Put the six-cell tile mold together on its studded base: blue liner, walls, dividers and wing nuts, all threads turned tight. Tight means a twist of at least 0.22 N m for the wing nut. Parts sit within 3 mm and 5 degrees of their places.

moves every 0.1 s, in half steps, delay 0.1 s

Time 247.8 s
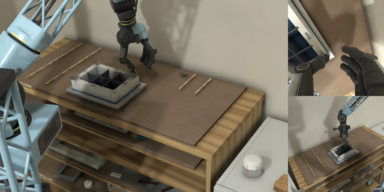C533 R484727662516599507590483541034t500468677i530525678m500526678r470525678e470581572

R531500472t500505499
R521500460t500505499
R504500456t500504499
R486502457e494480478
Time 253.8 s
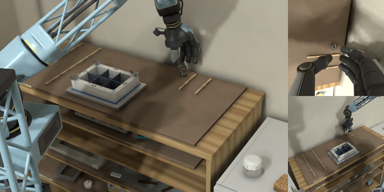C533 R528734668523596515554475580020t500477676i530521678m500520678r470521678e490601564

R499498499
hold
R500504500500502500500t500501500i500499500
R504518502500508500500t500502500m500499500r500499500
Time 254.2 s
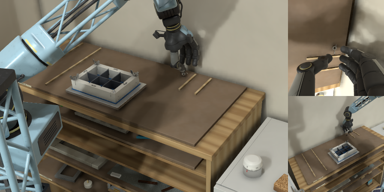C533 R528735668523596515554474580020t500477676i530521678m500520678r470521678e490601565

R505530503500514500500t500501500
R505536503500512500500
R501530501500508500500
R501522499
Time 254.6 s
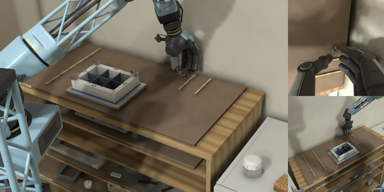C533 R529741669524596513560474576018t500478676i530520678m500520678r470520678e490604569

R500518500
R499514501
hold
Rt500498501
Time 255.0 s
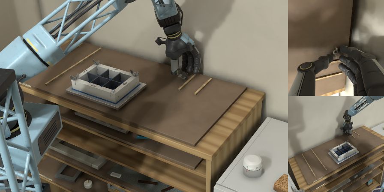C533 R529743668524596513561474575017t500480675i530520678m500520678r470520678e490606571

Rt500501501i500497500m500497500r500497500
Rt500503501i500495500m500495500r500496500
Rr500496500
R501506501t500503501i500495500m500495500r500496500
Rt500503501i500495500m500495500r500496500
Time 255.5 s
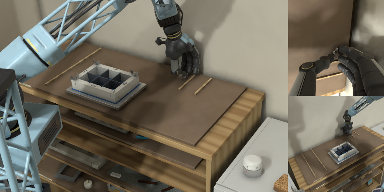C533 R529743668524596513561475575009t500483675i530516678m500515678r470516678e490606571

Rt500503501i500495500m500495500r500496500
Rt500504500i500495500m500495500r500495500
Rt500504500i500495500m500495500r500495500
Rt500499500i500496500m500500499r500495500
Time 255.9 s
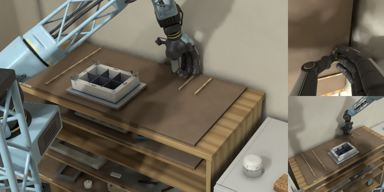C533 R529744668524596513561475575001t500487675i530510678m500511678r470511678e490606571

Rt500501500i500500499m500498499r500500499
Rt500504498i500499499m500496498r500500499
Rt500508497i500497498m500494498r500498498
Rm500494498
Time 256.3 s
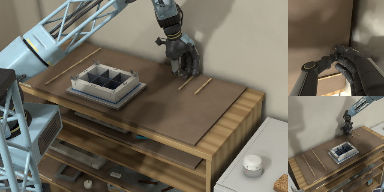C533 R529744668524596513561474575000t500488675i530509677m500511678r470509677e490606571

Rm500493498
Rm500492497r500499500
hold
hold
R485478489500496500500e498480483
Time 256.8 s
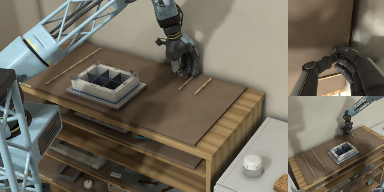C533 R529744668524596513561474575000t500489675i530507677m500511678r470506676e490606571

R466458474500492500500e492456470
R440454454499488501500e483436459
R421466441497486503500e479434458
R413474435497482503500e474434456
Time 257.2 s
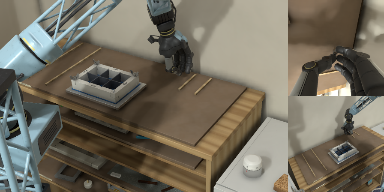C533 R520737662523596514556475579000t500489675i530507677m500511678r470506676e488598565

R411474432498482504500e473434454
R409474431498482504500e472438456
R411474432497482505500e470440457
R411476432496482504500e467444460
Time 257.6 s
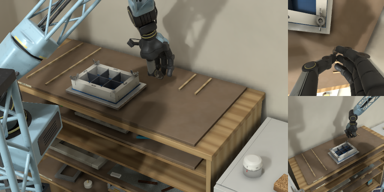C533 R501731648520597516545476586000t500489675i530507677m500511678r470506676e482584557

R411474432497482503500e464446460
R411474432498482504500
R411474432498482504500
R411474432498482504500e456450459
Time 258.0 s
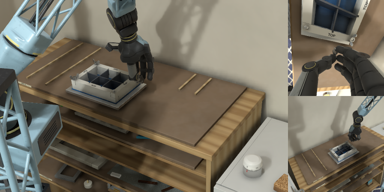C533 R482726634516597518534478591000t500489675i530507677m500511678r470506676e473571548

R416476438498482504500e458456462
R447486459e476474476
R481496485e495494491
R499502501499500501500e507504496
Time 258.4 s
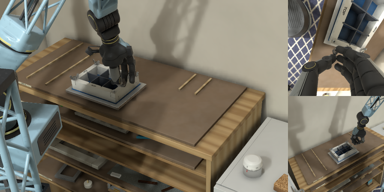C533 R468722623513597519525478594000t500489675i530507677m500511678r470506676e464561542

Re506504498
hold
R499500501
R490506504499500496500
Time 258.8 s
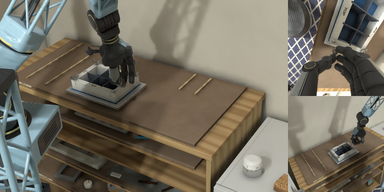C533 R468722623513597518525479594000t500489675i530507677m500511678r470506676e464562541

R480510507499500490500
R471512510498498486500
R471514510498500486500
R483516505499500490500
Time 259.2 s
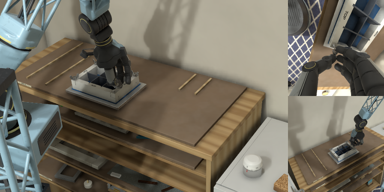C533 R464724625520596517523478595000t500489675i530507677m500511678r470506676e460561548

R494516502
R499516499
R499514499
R499508501
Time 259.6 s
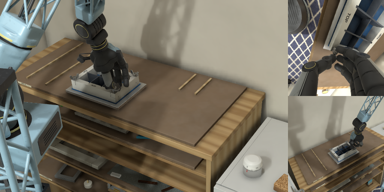C533 R463728625523596517523478595000t500489675i530507677m500511678r470506676e458562554

Ri500499500m500491496
R500502500
Rt500505498
Rt500506498
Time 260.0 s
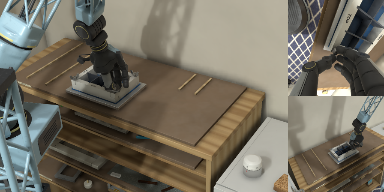C533 R462729625522596517523478595000t500489675i530507677m500511678r470506676e459563555

R500498500499500496500
R500498500499500490500
R500498500498500489500i500498499
R500496500498500489500t500505498i500499500m500492497
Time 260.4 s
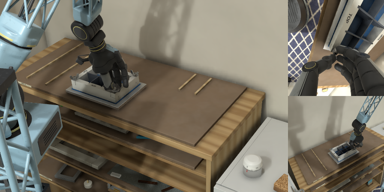C533 R462728625526595517521477595000t500489675i530507677m500511678r470506676e457562557

R500496500499500490500t500504499r500501501
R500498500499500490500t500505498
R501500501t500503499i500499500
hold
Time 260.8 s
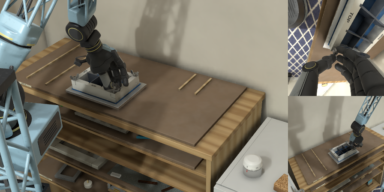C533 R462728625533593516520477595000t500489675i530508677m500511678r470507677e455562560

R500502500
R497502500
R497502500
R500502497
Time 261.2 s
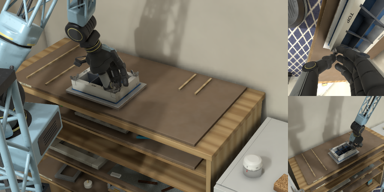C533 R462728625533593516520477595000t500489675i530508678m500511678r470507677e455562560

R503500497
R504500499t500504498
Rt500505498i500498499
R504500502t500506497m500491496r500499499
R503500503i500497499r500498499
R500500503t500507497m500491496
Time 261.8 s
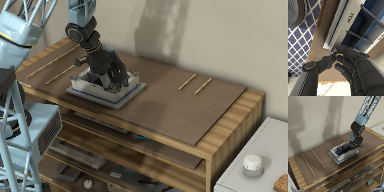C533 R462728625533593516520477595000t500489675i530507677m500510678r470507677e455563560

R500502500
R499502499
R500502497
R503502497
hold
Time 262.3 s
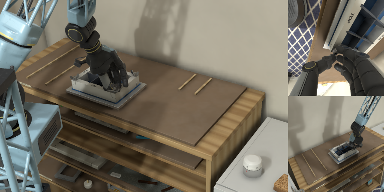C533 R462728625533593516520477595000t500489675i530507677m500511678r470506676e455563561

R503502500
hold
hold
R501504499
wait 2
Rt500505498m500493497
Rt500502499i500499500m500497499
Rt500499500i500501500m500501500
Rr500501500
Rt500499500i500501500m500501500r500502500
Rt500499500i500502500
Rt500497500i500504500m500503500r500504500
Rt500492501i500511501m500507500r500508501
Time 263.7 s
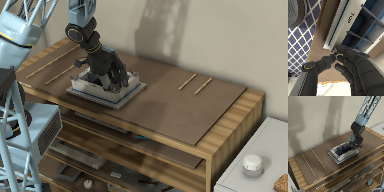C533 R462729625533593516520477595002t500488675i530508677m500513679r470507676e455563561

Rt500488500i500516501m500509499r500512501
Rt500487501i500519501m500510500r500514502
Rt500491500i500511500r500511501
Ri500503500
